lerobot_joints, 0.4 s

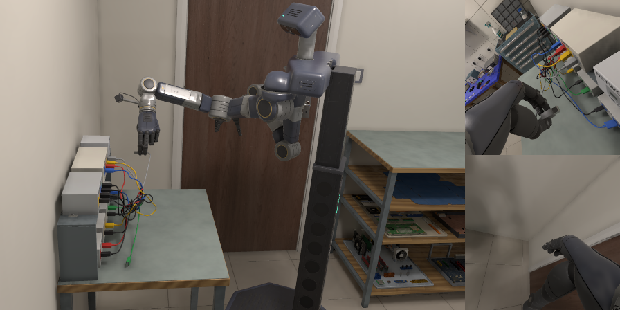R joints 27 5 -3 128 14 -98 -17, 390 -279 133, 0 0 -100, 100 0 0, 96, tips 15 -12 123, 21 106 124, 4 106 125, -13 107 122, -28 104 102. L joints -29 75 66 65 -105 -100 83, 525 323 214, 1 4 -100, 51 -86 -3, 9, tips 16 -35 124, 24 -59 125, 7 -59 125, -10 -43 56, -22 -42 51. Torso joints 661. Base. Camera -224 1760 834, 26 -90 -36, -95 -30 8
{"right_j1.pos": 26.9, "right_j2.pos": 5.1, "right_j3.pos": -3.4, "right_j4.pos": 128.2, "right_j5.pos": 14.5, "right_j6.pos": -98.2, "right_j7.pos": -16.8, "right_grip.pos": 100, "right_thumb_x.pos": 14.9, "right_thumb_y.pos": -12.0, "right_thumb_z.pos": 123.1, "right_index_x.pos": 21.1, "right_index_y.pos": 105.7, "right_index_z.pos": 124.2, "right_middle_x.pos": 4.0, "right_middle_y.pos": 106.3, "right_middle_z.pos": 125.3, "right_ring_x.pos": -12.5, "right_ring_y.pos": 106.7, "right_ring_z.pos": 121.6, "right_little_x.pos": -28.2, "right_little_y.pos": 104.4, "right_little_z.pos": 102.2, "left_j1.pos": -29.4, "left_j2.pos": 75.3, "left_j3.pos": 66.5, "left_j4.pos": 64.9, "left_j5.pos": -105.4, "left_j6.pos": -100.3, "left_j7.pos": 83.0, "left_grip.pos": 10, "left_thumb_x.pos": 16.0, "left_thumb_y.pos": -34.7, "left_thumb_z.pos": 124.3, "left_index_x.pos": 24.1, "left_index_y.pos": -58.8, "left_index_z.pos": 125.1, "left_middle_x.pos": 7.0, "left_middle_y.pos": -59.3, "left_middle_z.pos": 125.1, "left_ring_x.pos": -10.0, "left_ring_y.pos": -43.3, "left_ring_z.pos": 55.8, "left_little_x.pos": -22.0, "left_little_y.pos": -42.1, "left_little_z.pos": 51.0, "t1.pos": 661.0, "forward.pos": 0.0, "left.pos": 0.0, "turn_left.pos": 0.0}

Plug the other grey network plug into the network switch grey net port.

{"right_j1.pos": 26.9, "right_j2.pos": 5.1, "right_j3.pos": -3.4, "right_j4.pos": 128.2, "right_j5.pos": 14.5, "right_j6.pos": -98.2, "right_j7.pos": -16.8, "right_grip.pos": 100, "right_thumb_x.pos": 14.9, "right_thumb_y.pos": -12.0, "right_thumb_z.pos": 123.1, "right_index_x.pos": 21.1, "right_index_y.pos": 105.6, "right_index_z.pos": 124.3, "right_middle_x.pos": 3.9, "right_middle_y.pos": 106.3, "right_middle_z.pos": 125.3, "right_ring_x.pos": -12.6, "right_ring_y.pos": 106.7, "right_ring_z.pos": 121.6, "right_little_x.pos": -28.2, "right_little_y.pos": 104.3, "right_little_z.pos": 102.2, "left_j1.pos": -27.6, "left_j2.pos": 77.1, "left_j3.pos": 65.2, "left_j4.pos": 58.3, "left_j5.pos": -105.1, "left_j6.pos": -101.7, "left_j7.pos": 86.6, "left_grip.pos": 0, "left_thumb_x.pos": 20.0, "left_thumb_y.pos": -59.7, "left_thumb_z.pos": 114.3, "left_index_x.pos": 21.6, "left_index_y.pos": -46.6, "left_index_z.pos": 120.3, "left_middle_x.pos": 5.8, "left_middle_y.pos": -47.1, "left_middle_z.pos": 119.1, "left_ring_x.pos": -10.2, "left_ring_y.pos": -43.5, "left_ring_z.pos": 55.6, "left_little_x.pos": -21.6, "left_little_y.pos": -42.1, "left_little_z.pos": 51.2, "t1.pos": 661.0, "forward.pos": 0.1, "left.pos": 0.0, "turn_left.pos": 0.0}
